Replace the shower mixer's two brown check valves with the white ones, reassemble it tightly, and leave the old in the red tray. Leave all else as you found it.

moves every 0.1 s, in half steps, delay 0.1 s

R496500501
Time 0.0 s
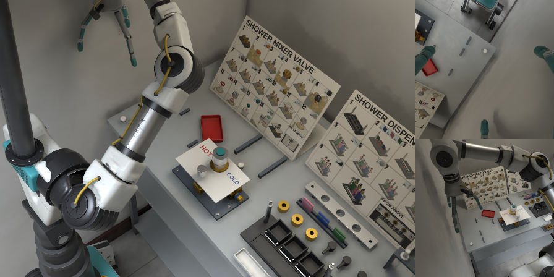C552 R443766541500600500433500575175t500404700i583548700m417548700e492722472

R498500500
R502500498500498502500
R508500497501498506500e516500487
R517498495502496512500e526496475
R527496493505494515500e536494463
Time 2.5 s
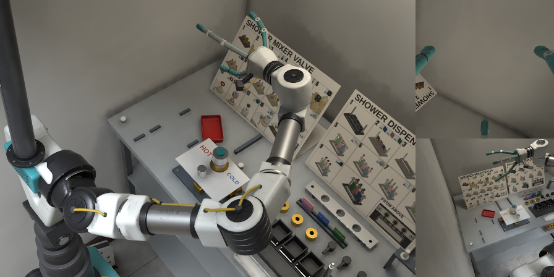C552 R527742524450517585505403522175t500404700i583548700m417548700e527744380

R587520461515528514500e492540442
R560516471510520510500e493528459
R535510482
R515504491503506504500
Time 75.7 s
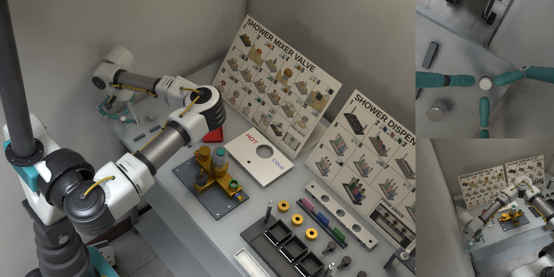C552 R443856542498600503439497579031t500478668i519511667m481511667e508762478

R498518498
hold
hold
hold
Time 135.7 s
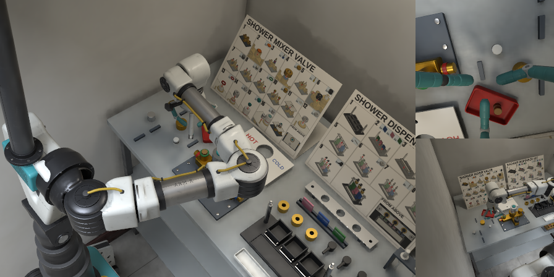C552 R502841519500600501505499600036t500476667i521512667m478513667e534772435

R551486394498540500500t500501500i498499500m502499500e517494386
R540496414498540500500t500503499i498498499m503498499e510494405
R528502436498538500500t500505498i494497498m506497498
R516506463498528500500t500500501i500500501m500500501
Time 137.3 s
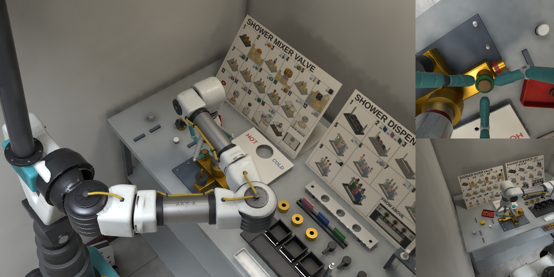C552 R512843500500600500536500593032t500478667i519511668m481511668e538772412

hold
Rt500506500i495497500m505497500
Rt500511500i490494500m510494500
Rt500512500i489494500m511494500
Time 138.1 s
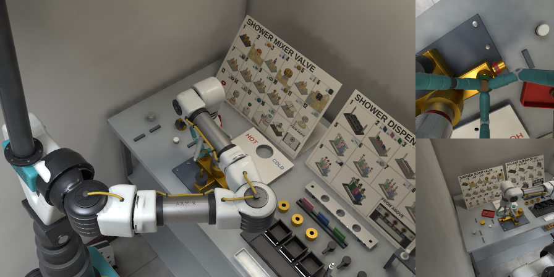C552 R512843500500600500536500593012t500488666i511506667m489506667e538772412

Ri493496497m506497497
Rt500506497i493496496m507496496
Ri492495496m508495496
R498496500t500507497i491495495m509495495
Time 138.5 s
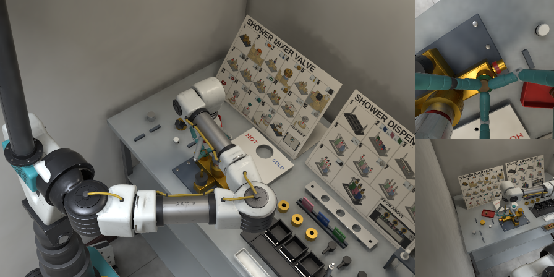C552 R512843499500600500536500593012t500488666i511507667m489506667e538772412

R498486500
R498478500
R496472501
R496476499
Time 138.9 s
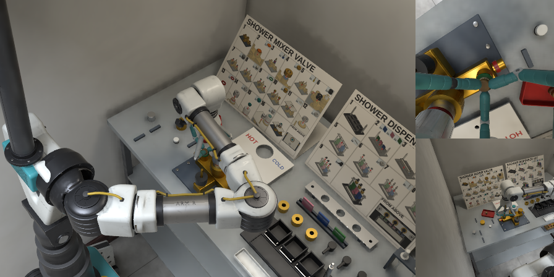C552 R512840499500600500536500593012t500488667i511507667m489506667e538771412

R496484501
hold
R498496500
hold
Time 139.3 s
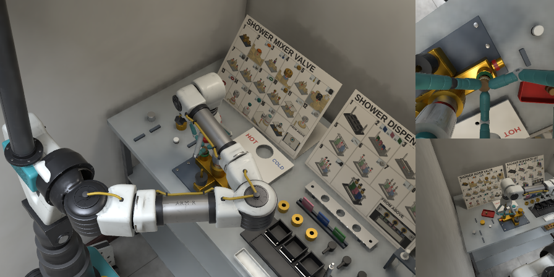C552 R512838499500600500536500593012t500488667i511507667m489506667e538770412

hold
hold
R499492504500494500500t500506496i492495495m508495495
R500486514500488500500t500505497i493495496m507496496
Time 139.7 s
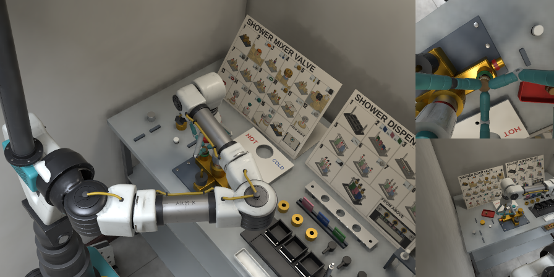C552 R512838499500600500536500593012t500488667i511507667m489506667e538770412

R505488540500478500500i493496496m506496496
R509500565500472500500t500504498i494496497m506497497
R517518597500468500500m505497497
R520536616500466500500i494497497e486516598
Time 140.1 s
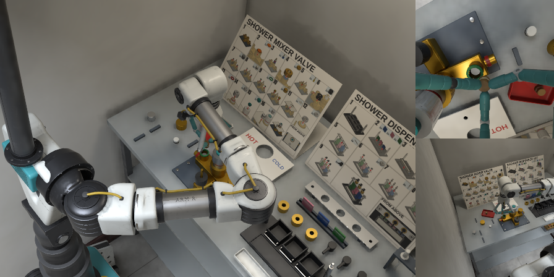C552 R514837508500600500523500597012t500488667i511506667m489506667e537770420

R521554624500464498500e480524607
R521566620500464498500i495497497e475530606
R517570597502464498500e478536583
R512570569502468498500e483536556
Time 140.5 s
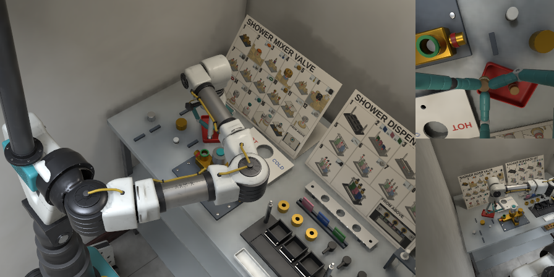C552 R517845525500600499506501600012t500488667i511507667m489506667e535773433

R507560539502478498500
R503546518
R499530506502494500500
Rt500503499i496498498m503498498
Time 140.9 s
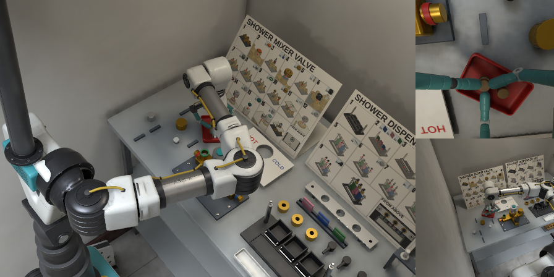C552 R519855531500600499494501600012t500488667i511507667m489506667e532778441

Rt500501499i499499499m501499499
Rt500499500i501500500m499500500
Rt500498500i501501500m499501500
R498500500t500497500i502501500m498501500
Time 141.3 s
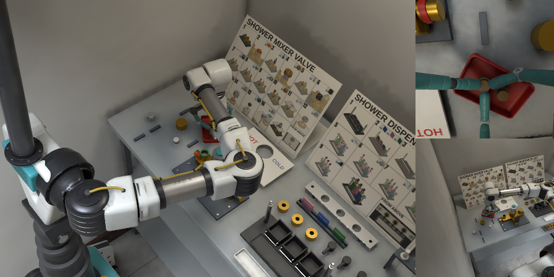C552 R519855531500600500493500600013t500487666i512507667m489507667e532779441

Rt500497500i503502500m497502500
Rt500494500i505503500m495503500
Rt500493501i506503500m494504500
hold
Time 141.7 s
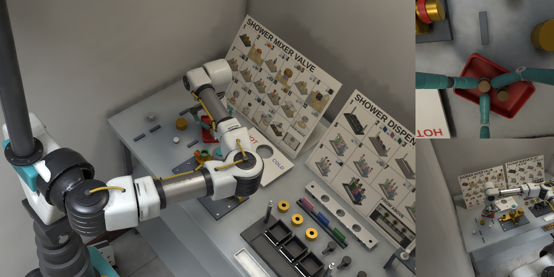C552 R519855531500600500493500600026t500481667i516510667m484510667e532779441

hold
Rm499500500
hold
hold
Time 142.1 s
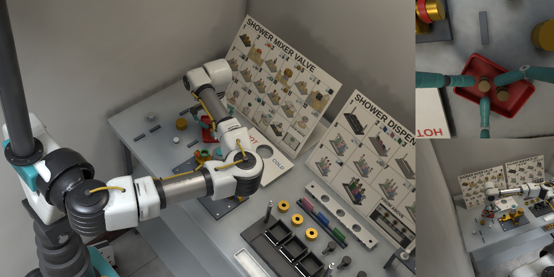C552 R519855531500600500493500600031t500478667i519511667m481511667e532779441

R494482499500502500500
R487466496
R470458489502506500500
R446462481502506500500
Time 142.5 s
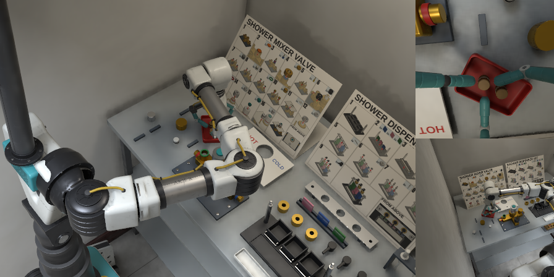C552 R518852531500600500494500600031t500478667i519511667m481511667e532778441

R414476470500508500500
R386490463500508500500e501494496
R373506457498508500500
R375518458
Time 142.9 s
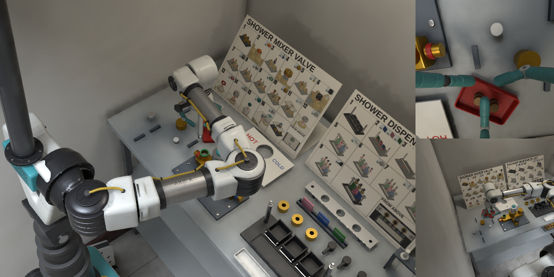C552 R505849527500600501498499600031t500478667i519511667m481511667e533776439

R401528464498504500500
R429530476
R459524485
hold
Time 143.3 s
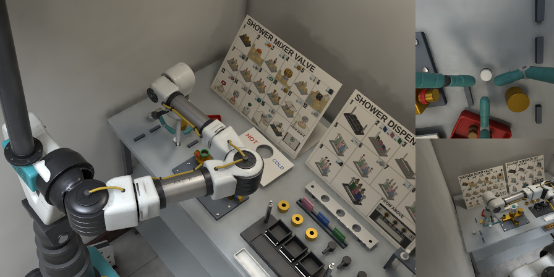C552 R490853522501600500501500600031t500478667i519511667m481511667e532778441

hold
hold
R496500501
hold
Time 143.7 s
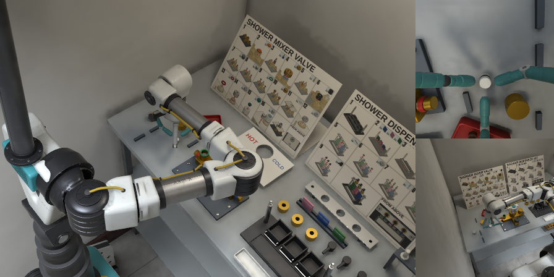C552 R489854521500600500501500600031t500478667i519511667m481511667e532779441

R496502501
R498510500
R498520500
R496524501
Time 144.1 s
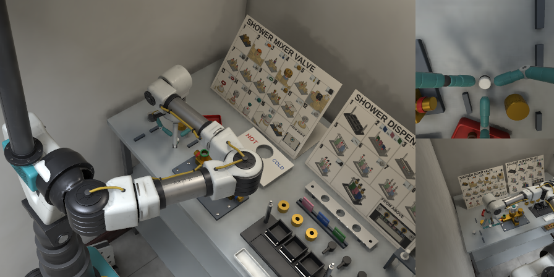C552 R488855521500600500501500600031t500478667i519511667m481511667e532779441

R496524501
R496518501
hold
hold
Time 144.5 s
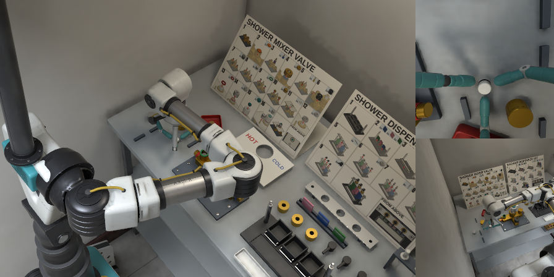C552 R488858521500600500501500600031t500478667i519511667m481511667e532781441

hold
Rt500503500i498499500m502499500
Rt500508500i493496500m507496500
Rt500512500i490494500m510494500
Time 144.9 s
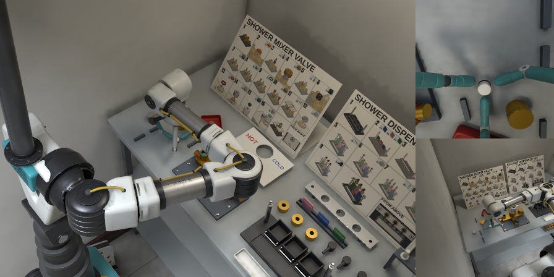C552 R488858521500600500501500600025t500482667i517510667m483510667e532781441

Rt500501500i499500500m501499500
Rt500502498i497498498m503498498
R498500500t500503497i496498496m504498496
hold
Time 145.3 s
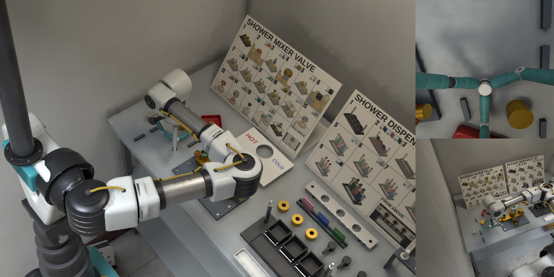C552 R488858521500600500501500600017t500486667i513507667m487507667e532781441

Ri496498498m504498498
hold
hold
R498480498500504502500
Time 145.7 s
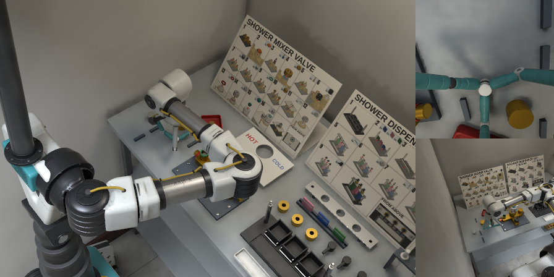C552 R488858521500600500501500600015t500487666i512507666m488507666e532781441

R501458496500510502500
R510438488502518500500
R522428476500524500500e512456465
R542426458500530500500
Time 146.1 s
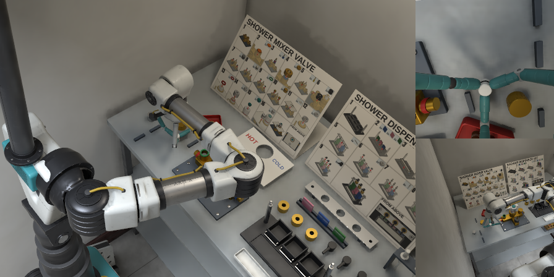C552 R490850520500600501508499600015t500487666i512507666m488507666e533777439

R558428445500534500500
R573438431500536500500
R580448423498536500500
R580464423498530500500
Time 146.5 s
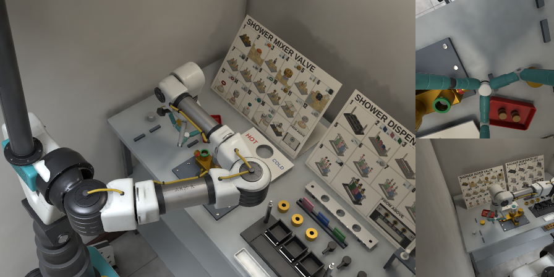C552 R500840510500600501527499596015t500487666i512507666m488507666e536772425

R571478431498522500500
R556496446498514500500
R538506463
R521510478
